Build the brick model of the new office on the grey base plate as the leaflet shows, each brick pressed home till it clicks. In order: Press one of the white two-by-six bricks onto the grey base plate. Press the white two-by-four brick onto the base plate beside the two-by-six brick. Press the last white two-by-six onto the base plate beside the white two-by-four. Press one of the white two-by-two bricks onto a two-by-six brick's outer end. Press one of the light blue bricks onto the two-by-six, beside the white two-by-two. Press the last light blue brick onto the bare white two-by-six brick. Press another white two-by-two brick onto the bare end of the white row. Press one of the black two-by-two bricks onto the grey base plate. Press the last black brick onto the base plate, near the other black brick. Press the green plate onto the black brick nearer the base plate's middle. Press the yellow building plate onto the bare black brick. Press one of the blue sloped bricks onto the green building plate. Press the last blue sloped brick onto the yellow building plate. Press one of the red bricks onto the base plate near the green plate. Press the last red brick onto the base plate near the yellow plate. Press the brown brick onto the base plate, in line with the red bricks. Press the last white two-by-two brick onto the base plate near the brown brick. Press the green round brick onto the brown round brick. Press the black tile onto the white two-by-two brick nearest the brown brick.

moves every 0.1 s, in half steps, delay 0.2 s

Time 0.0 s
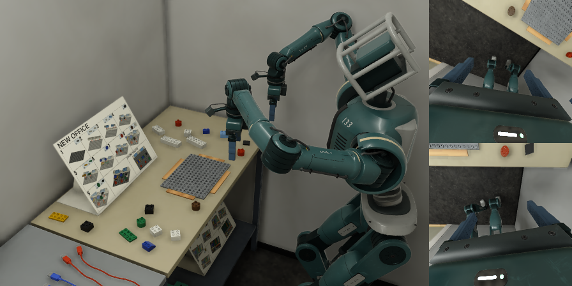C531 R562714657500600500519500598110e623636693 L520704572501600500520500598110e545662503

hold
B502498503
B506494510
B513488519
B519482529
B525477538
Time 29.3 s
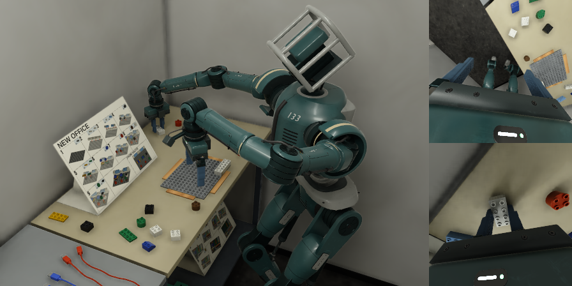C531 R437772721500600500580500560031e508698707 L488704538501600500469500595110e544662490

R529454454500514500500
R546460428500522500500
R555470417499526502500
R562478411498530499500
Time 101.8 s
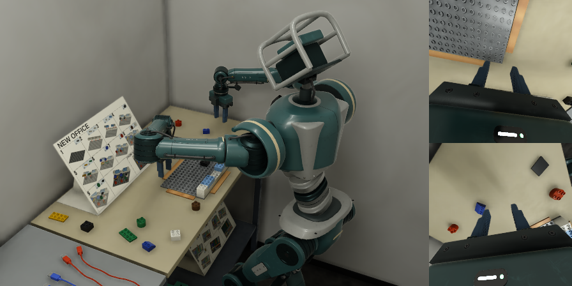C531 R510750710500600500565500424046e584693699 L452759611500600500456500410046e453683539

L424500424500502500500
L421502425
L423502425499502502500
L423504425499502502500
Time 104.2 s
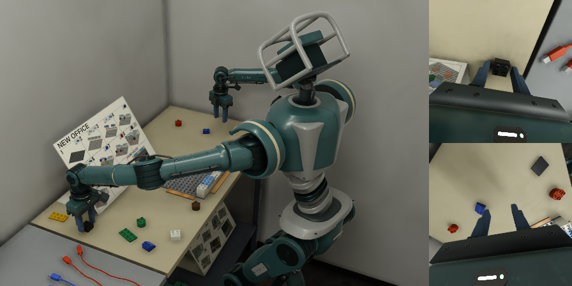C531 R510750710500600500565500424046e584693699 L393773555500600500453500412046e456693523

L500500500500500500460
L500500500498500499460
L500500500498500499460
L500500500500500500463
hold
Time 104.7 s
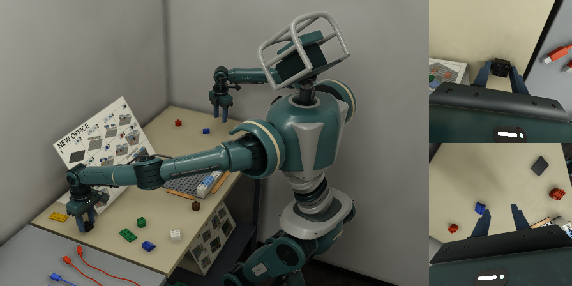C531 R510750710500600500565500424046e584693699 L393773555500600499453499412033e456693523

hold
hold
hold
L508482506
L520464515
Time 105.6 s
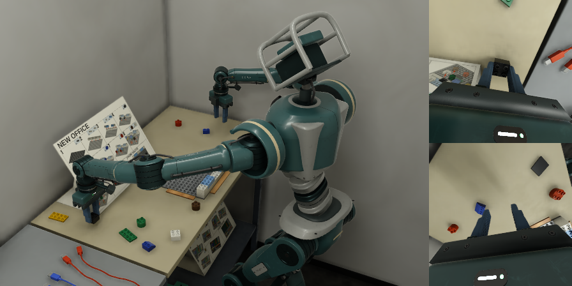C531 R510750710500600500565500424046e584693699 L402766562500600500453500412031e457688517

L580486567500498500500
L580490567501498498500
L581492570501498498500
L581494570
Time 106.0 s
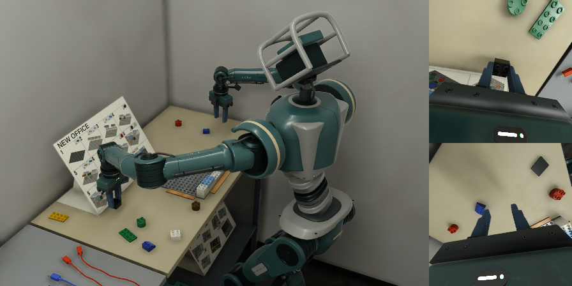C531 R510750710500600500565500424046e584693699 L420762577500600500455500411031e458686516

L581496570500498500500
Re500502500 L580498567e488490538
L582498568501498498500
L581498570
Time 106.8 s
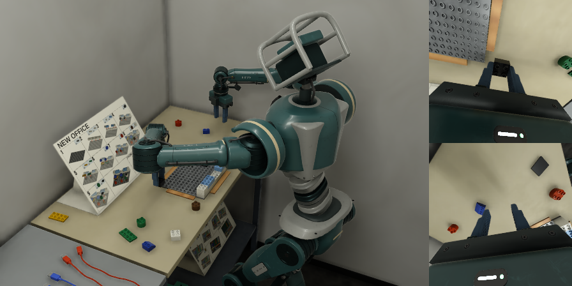C531 R510750710500600500565500424046e584693699 L456761607500600499457499410031e453684535

L580510567502498501500e501504579
L582514568502498501500e506508583
L573516562e509512580
L565520556e513512575
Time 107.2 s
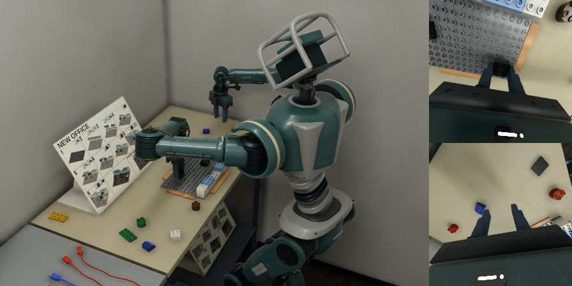C531 R510750710500600500565500424046e584694699 L474764622500600500459500409031e454685553

L542528538
L521530518
L506516507
L502506501
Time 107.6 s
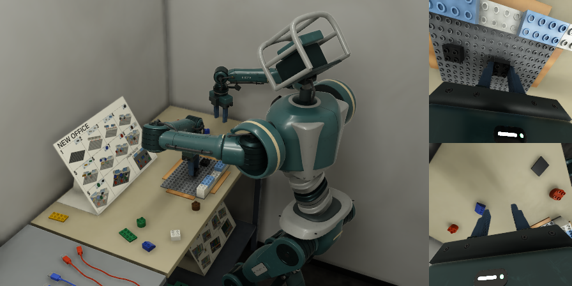C531 R510750711500600500565500424046e584693699 L484769630500600500459500409031e456688565

L500500500500498500500
hold
hold
L500502500
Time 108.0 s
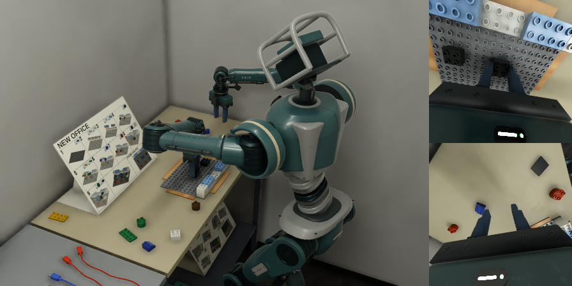C531 R510750710500600500565500424046e584693699 L484770631500600500460500409031e456689566

L500504500
L500506500
L500508500
hold
hold
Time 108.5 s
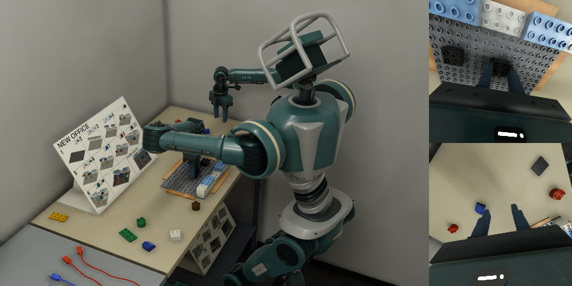C531 R510750710500600500565500424046e584693699 L484771631500600500460500409031e456689566

hold
L497502501
hold
L500504500500498500500
L500506500
L500510500
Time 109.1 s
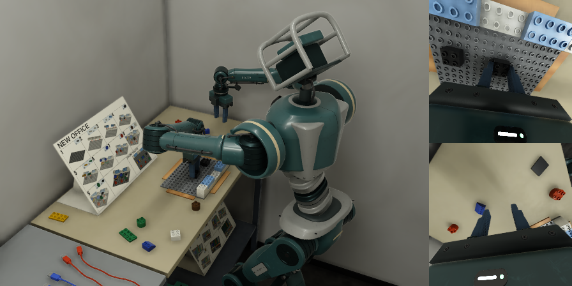C531 R510750710500600500565500424046e584693699 L484771631500600500460500408031e456689566

L500514500
L500516500
L500516500
L500516500
hold
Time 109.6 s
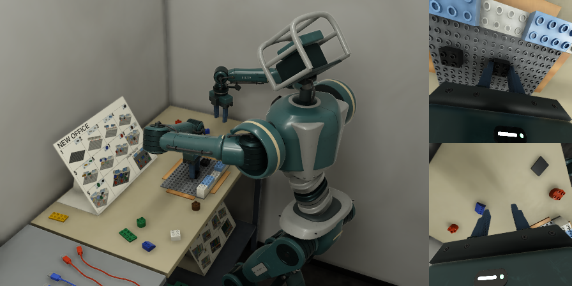C531 R510750710500600500565500424046e584693699 L484772631500600500460500409031e456690566

L498516499
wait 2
L500510500
L500504500500500500515
L500502500
hold
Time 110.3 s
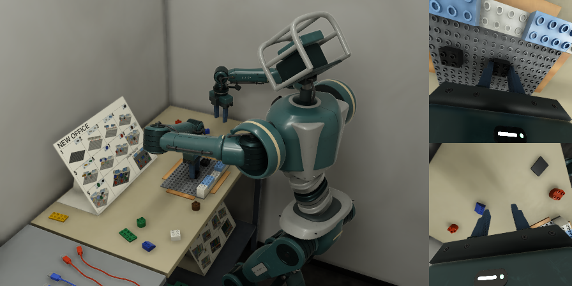C531 R510750710500600500565500424046e584693699 L484772631500600500460500409031e456690566

hold
L500496500
L498478499
L497458497
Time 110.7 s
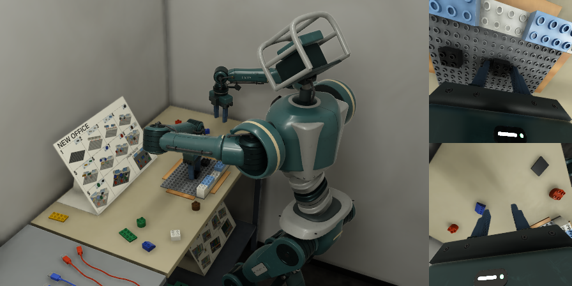C531 R510750710500600500565500424046e584693699 L484772631500600500460500409046e456690566

L486454477500502500500
L471462455500506500500
L457472433500510500500
L450480420500512500500
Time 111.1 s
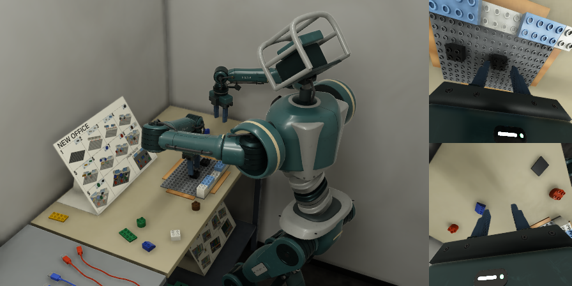C531 R510750711500600500565500424046e584693699 L482764627500600500459500409046e454685558

L447486412500514500500e496484398
L446490413498514499500
L444494413498514499500
L443496410498514499500
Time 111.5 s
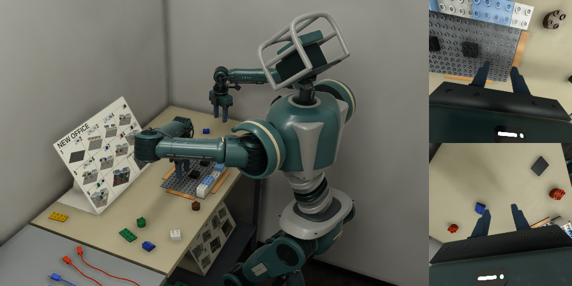C531 R510750710500600500565500424046e584693699 L470759609500600500450500413046e453682537

L443496410500512500500
L446498413500512500500
L445502411497514501500
L444504413497514501500
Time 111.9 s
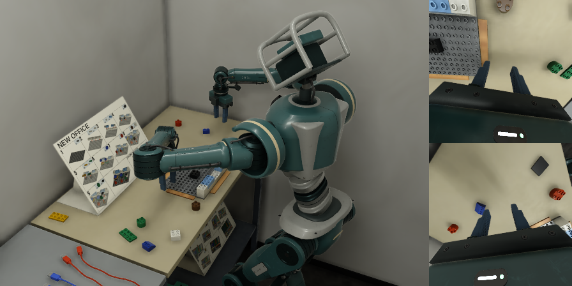C531 R510750710500600500565500424046e584693699 L458758590500600501442501419046e458684515

L444504413500514500500
L445506411500514500500
L446508413500514500500
L445512415498514499500
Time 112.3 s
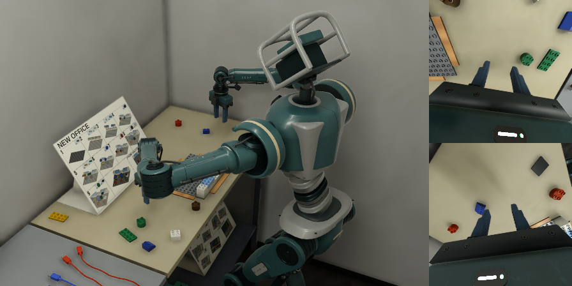C531 R510750710500600500565500424046e584693699 L445759570500600500433501426046e467686499

L448516419497512501500
L454520426499512502500
L467522446
L481524468500504500500
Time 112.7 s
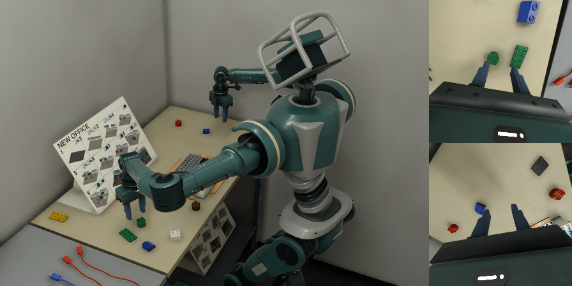C531 R510750710500600500565500424046e584693699 L433762552500600500426500432046e474687491

L491516485
hold
hold
hold
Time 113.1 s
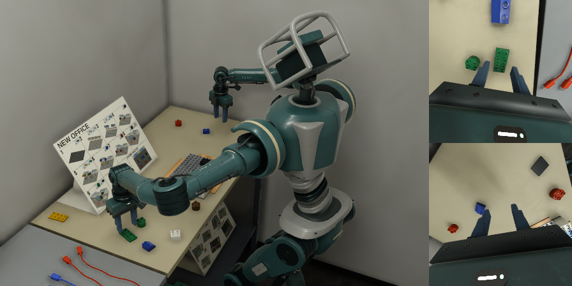C531 R510750710500600500565500424046e584693699 L430766546500600500424500435046e474688490

hold
L500520500500494500500
L502540501500488500500
L502544501500490500500
L500534500
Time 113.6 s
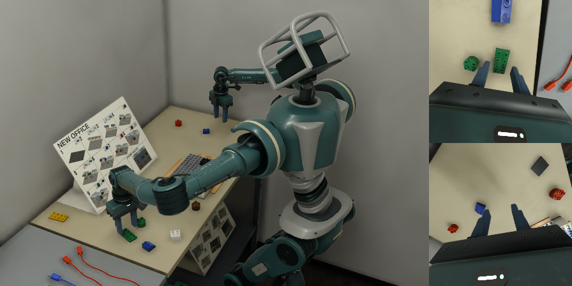C531 R510750710500600500565500424046e584693699 L430770546500600500427500431046e473688491

L500518500499498502500
L500506500
hold
L500500500500500500460
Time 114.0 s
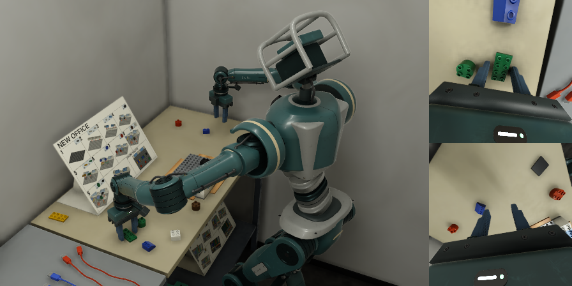C531 R510750710500600500565500424046e584693699 L430775546500600500429500430046e472688492

L500500500500500500460
L500500500500500500460
hold
hold
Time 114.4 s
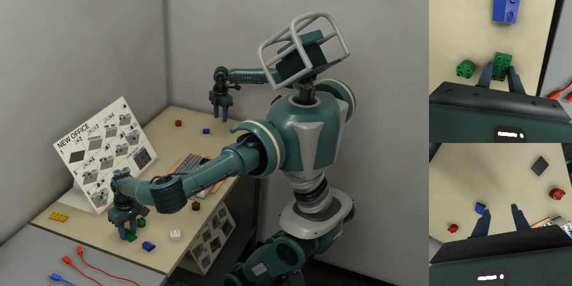C531 R510750710500600500565500424046e584693699 L430775546500600500429499430031e472688492

hold
L502478501500502500500
L506456507500504500500
L518448529500510500500
L533452554501520498500
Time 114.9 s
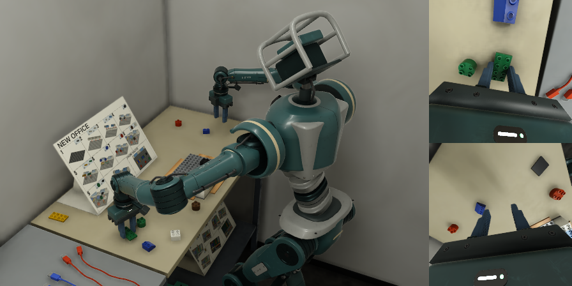C531 R510750710500600500565500424046e584693699 L430770547499600500428499431031e473688491

L545460572498530499500
L553470584500536500500
Re499500502 L553480588500536500500e466488544
L555484589501536498500e461484555
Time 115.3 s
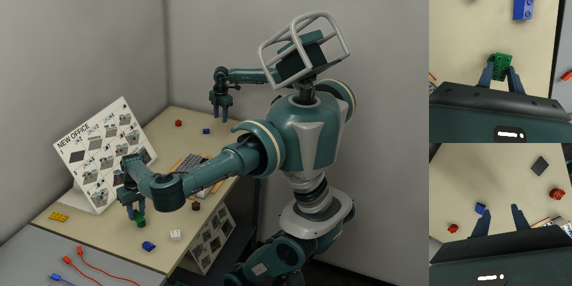C531 R510750710500600500565500424046e584693699 L440761561499600500415499447031e470687495

L555486589500536500500e460484561
L557494585500536500500
L555494589501536498500
L555496589501536498500
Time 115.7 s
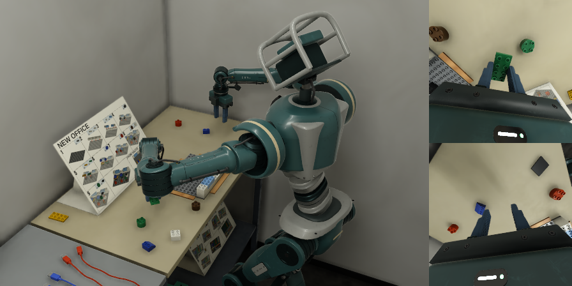C531 R510750710500600500565500424046e584693699 L452759581499600499404499473031e461684509

L557498590500536500500e469488591
L556500587500536500500e476488596
L555502589500538500500e481492599
L553504588503536499500e491498603
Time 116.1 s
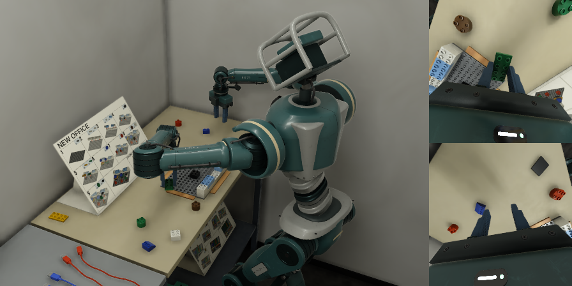C531 R510750710500600500565500424046e584693699 L465758600500600499400500500031e454682529

L556508587503536499500
L554512587500536500500
L550516580500532500500
L544522569500528500500
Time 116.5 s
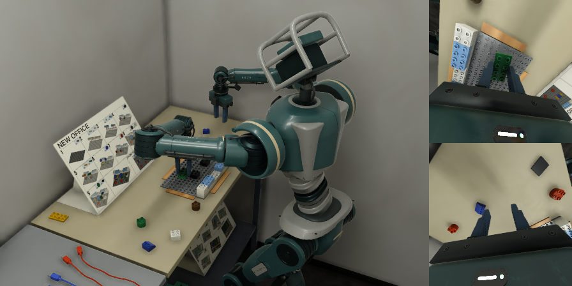C531 R510750710500600500565500424046e584693699 L477760620500600499404500528031e454682552

L530528548502518501500
L514530523
L503518508
L500506500500500500500
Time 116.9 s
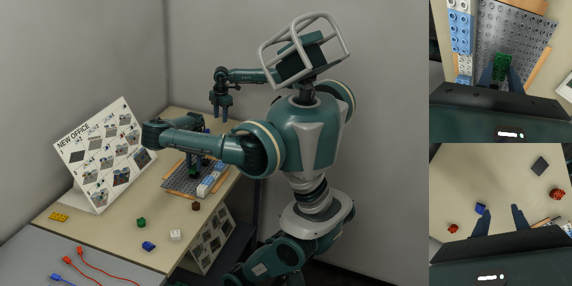C531 R510750710500600500565500424046e584693699 L484766631499600500409500541031e456686565

hold
hold
L500502500500502500500
L500504500
L500506500
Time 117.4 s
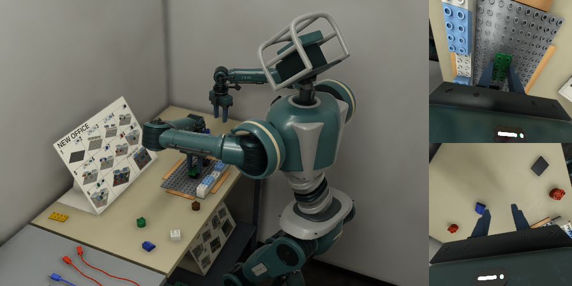C531 R510750710500600500565500424046e584693699 L484767631500600500409500542031e456687565

L500508500
hold
hold
hold
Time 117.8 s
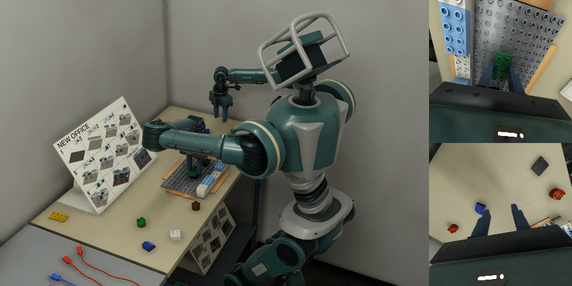C531 R510750710500600500565500424046e584693699 L484768631499600500409500542031e456687566

L500504500
hold
L500506500
hold
hold
L501502498
L499500497
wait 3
L500502500
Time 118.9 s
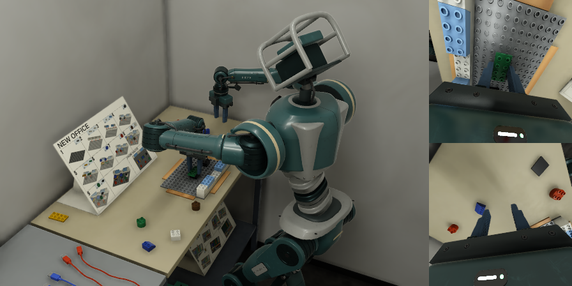C531 R510750710500600500565500424046e584693699 L484768630499600500409500542031e456687565

L500506500
L500510500
L500514500
L500516500
L500516500
L500518500
hold
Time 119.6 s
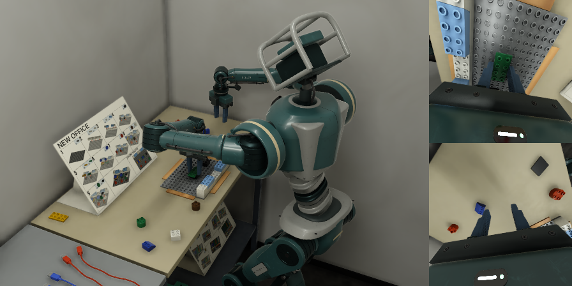C531 R510750710500600500565500424046e584693699 L484769630499600500409500542031e456688565

hold
L500510500
L500504500501500498515
hold
L500502500
